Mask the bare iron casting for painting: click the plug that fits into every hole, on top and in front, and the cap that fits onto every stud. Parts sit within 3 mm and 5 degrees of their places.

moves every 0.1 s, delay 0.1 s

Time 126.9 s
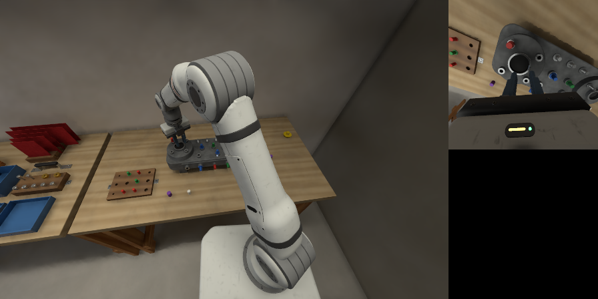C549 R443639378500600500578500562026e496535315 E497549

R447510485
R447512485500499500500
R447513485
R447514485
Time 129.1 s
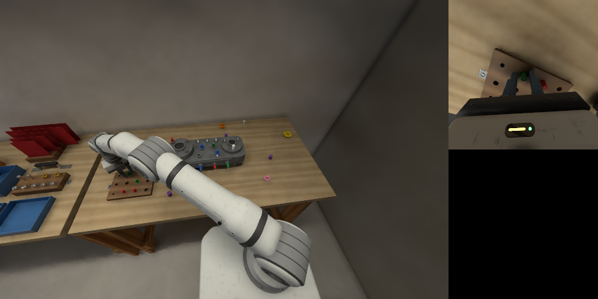C549 R375675358500600500578500563026e451585315 E497549

hold
hold
hold
hold
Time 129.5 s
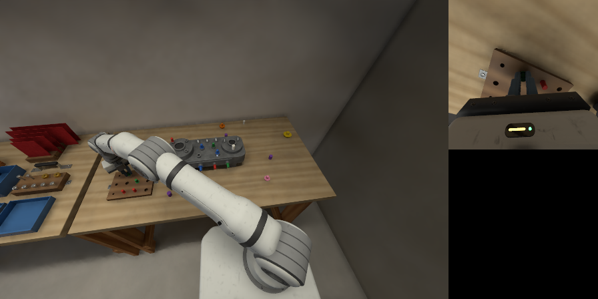C549 R375675358500600500578500563010e451585315 E497549

R500497500
R500493500
R502485500
R504475500
R511466502
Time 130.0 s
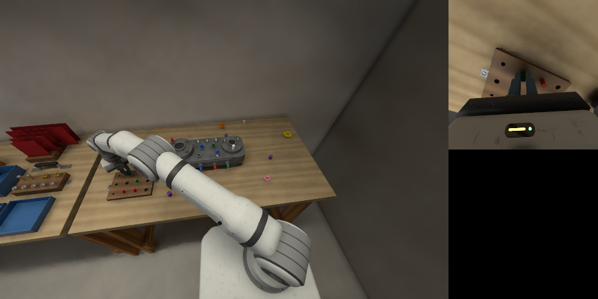C549 R375672358500600500578500563010e452583314 E497549

R520462503
R530463504
R539466505
R545470506
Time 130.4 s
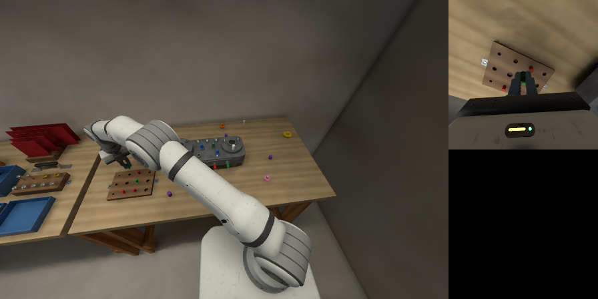C549 R383657359499600500578500563010e458568313 E497549

R549473507
R550476507
R551478507
R552481508
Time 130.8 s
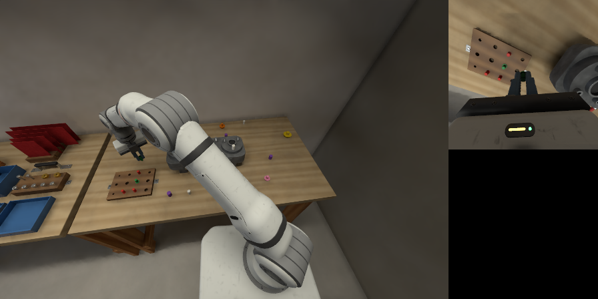C549 R403646362499600500578500563010e472549312 E497549

R552483508
R552485508
R553487507
R554489507
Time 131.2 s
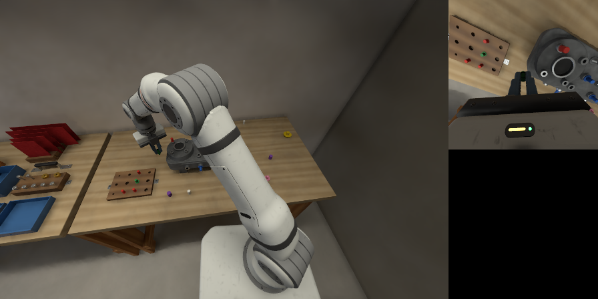C549 R425638366499600500578500563010e487537310 E497549

R554491508
R553496508
R552502508
R547510507499501499500
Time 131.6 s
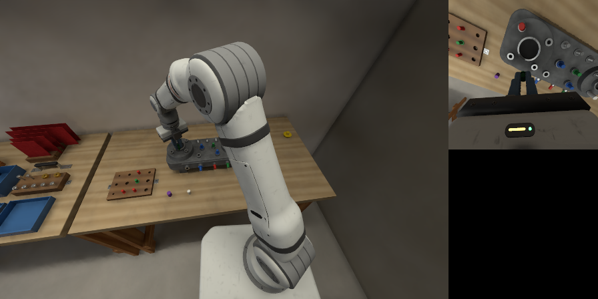C549 R448635370499600501578500563010e500529308 E497549

R538517505
R525520504
R513516502
R505510500
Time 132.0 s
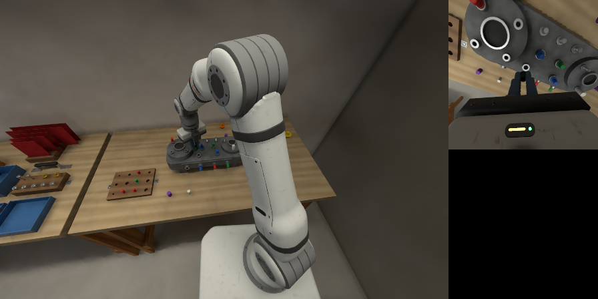C549 R464641372500600500578500562010e506528310 E497549

hold
R500501500
hold
hold
R500504500
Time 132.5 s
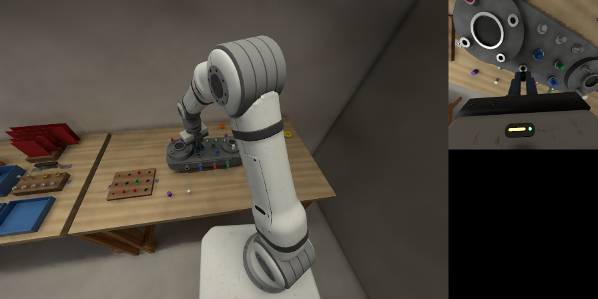C549 R466644372500600500578500562010e506528311 E497549

R499508501
R499510501
R500510500
R500509499
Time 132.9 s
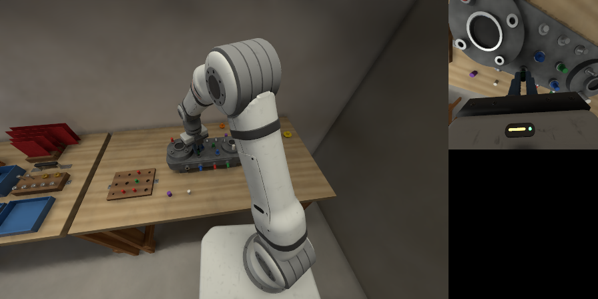C549 R465647373500600500578500562010e505529312 E497549

R500509500
R500510500
R501511500
R500511500
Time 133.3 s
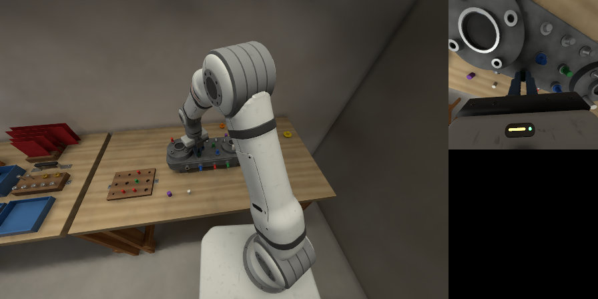C549 R465651373500600500578500562010e504531314 E497549

R500514500
R500515500500500500500
R500513500
R500505500
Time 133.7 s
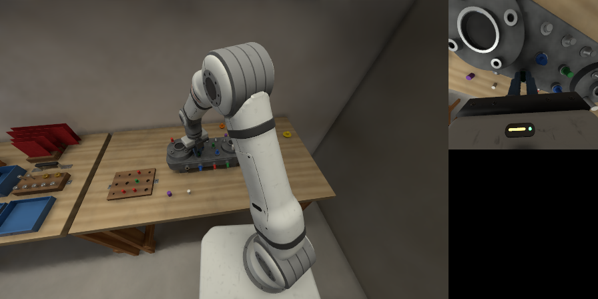C549 R465652374500600501578500562011e503531316 E497549

R500497500
R500495500
hold
hold
R500495500500500500516
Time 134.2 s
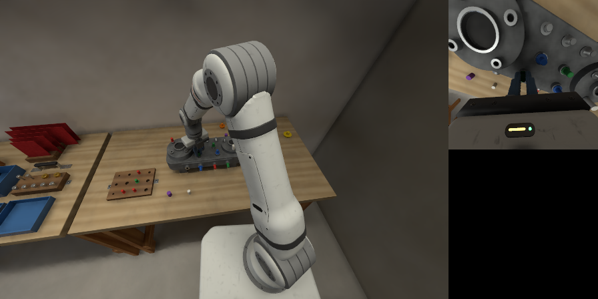C549 R465651373500600500578500562010e504531314 E497549

hold
hold
hold
hold
hold
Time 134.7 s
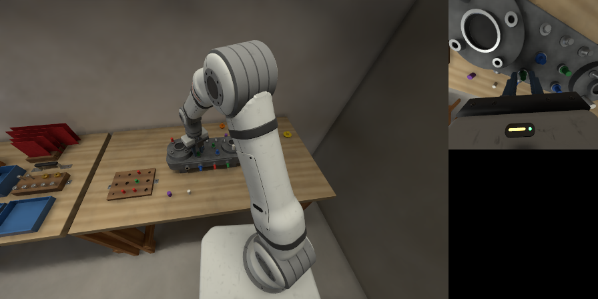C549 R465650373500600501578500562026e504530314 E497549

R501498499
R501493499
R498484499
R495474499
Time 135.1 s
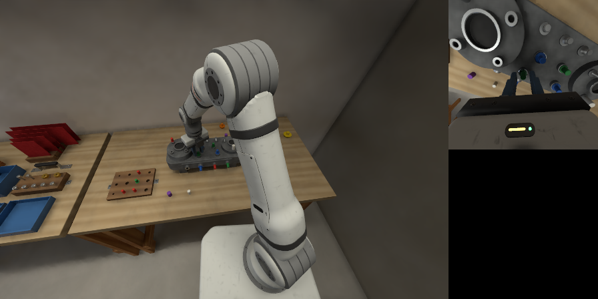C549 R466649373500600500578500562026e505530313 E497549

R487468498
R475468496
R463477495
R453490493
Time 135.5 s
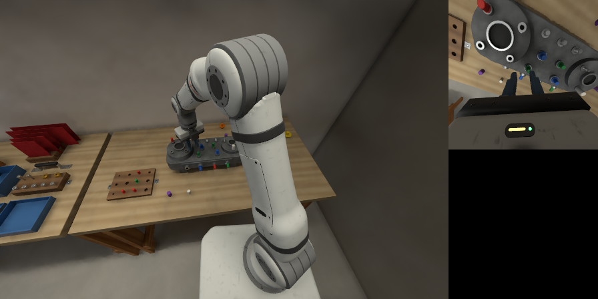C549 R459637372500600501578500562026e505527308 E497549

R448502492
R447510492
R448515493
R449519492
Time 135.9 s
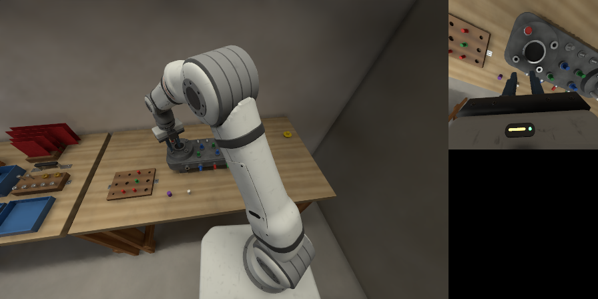C549 R439636368500600500578500562026e495532309 E497549

R449523492
R450525493
R451526493
R452528493
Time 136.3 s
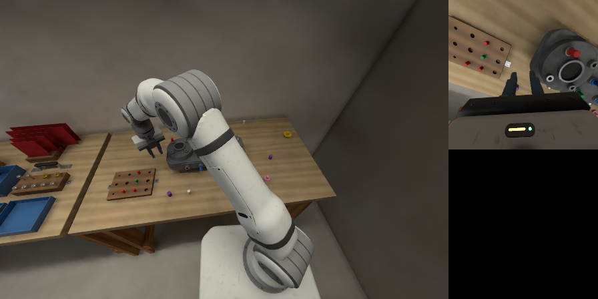C549 R417645365500600500578500562026e480542312 E497549

R454531493
R456533494
R461534495
R469535496
